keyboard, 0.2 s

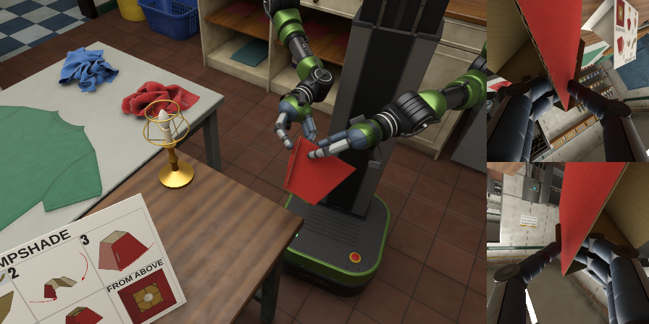R 123 609 615, -6 20 -98, 95 31 0, 13, tips 0 -17 145, 12 14 146, -12 12 146. L 158 593 571, -85 52 2, -33 -52 -79, 0, tips 0 6 144, 12 -7 146, -12 -6 146. Camera 857, -1 74 68, 100 1 0

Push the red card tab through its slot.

R> z3 thumb 0 -2 1 index 0 2 0 middle 0 3 1
